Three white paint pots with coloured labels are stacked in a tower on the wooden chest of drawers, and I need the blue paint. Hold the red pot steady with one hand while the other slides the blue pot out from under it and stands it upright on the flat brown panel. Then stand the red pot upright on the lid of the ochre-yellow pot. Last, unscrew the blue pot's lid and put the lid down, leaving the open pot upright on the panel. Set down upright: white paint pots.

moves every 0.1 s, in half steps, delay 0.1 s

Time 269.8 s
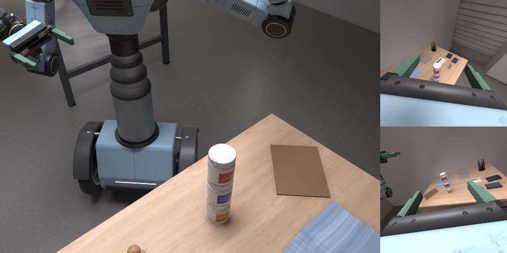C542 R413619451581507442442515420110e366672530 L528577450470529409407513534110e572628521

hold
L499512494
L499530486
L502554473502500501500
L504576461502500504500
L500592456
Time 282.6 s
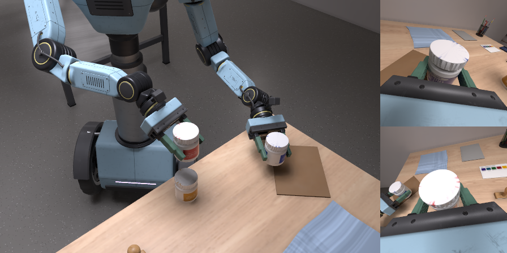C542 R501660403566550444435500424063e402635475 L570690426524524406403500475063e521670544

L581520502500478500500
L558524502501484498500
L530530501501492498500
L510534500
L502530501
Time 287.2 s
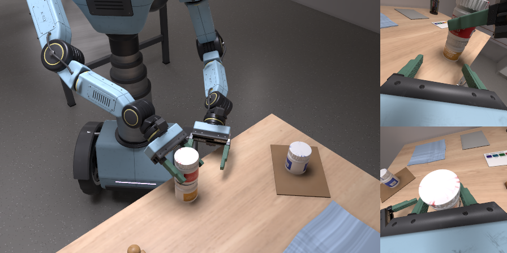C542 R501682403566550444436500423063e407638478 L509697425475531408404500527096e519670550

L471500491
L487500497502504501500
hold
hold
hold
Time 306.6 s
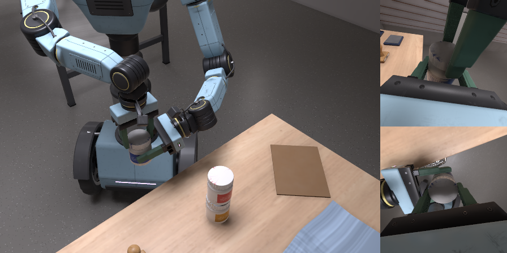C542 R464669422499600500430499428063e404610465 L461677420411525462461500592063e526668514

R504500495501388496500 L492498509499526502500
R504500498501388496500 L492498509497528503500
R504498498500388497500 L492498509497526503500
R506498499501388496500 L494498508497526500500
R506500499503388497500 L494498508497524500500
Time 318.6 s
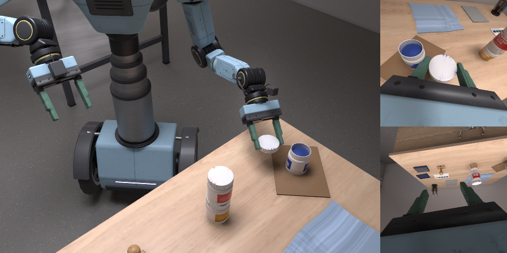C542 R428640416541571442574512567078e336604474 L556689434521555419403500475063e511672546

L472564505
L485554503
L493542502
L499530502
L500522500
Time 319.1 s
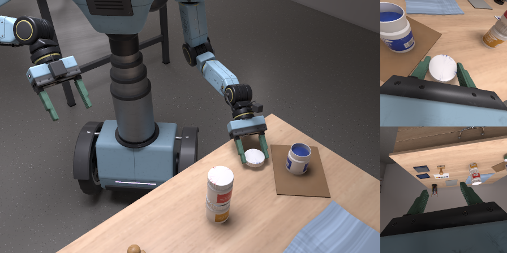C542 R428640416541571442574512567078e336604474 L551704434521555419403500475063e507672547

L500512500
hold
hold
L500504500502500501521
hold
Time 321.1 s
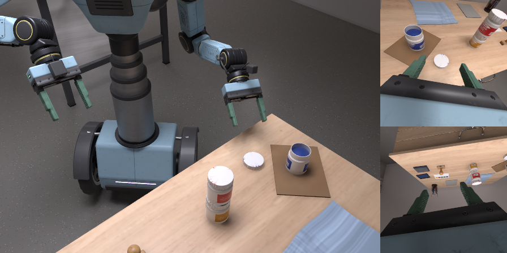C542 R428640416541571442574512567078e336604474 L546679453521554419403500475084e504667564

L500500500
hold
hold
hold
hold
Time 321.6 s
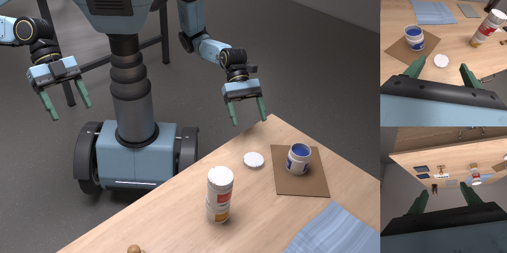C542 R428640416541571442574512567078e336604474 L546679453521554419403500475084e504667564

hold
hold
hold
hold
hold
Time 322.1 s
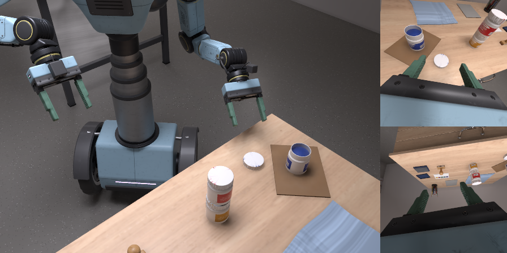C542 R428640416541571442574512567078e336604474 L546679453521554419403500475084e504667564

done
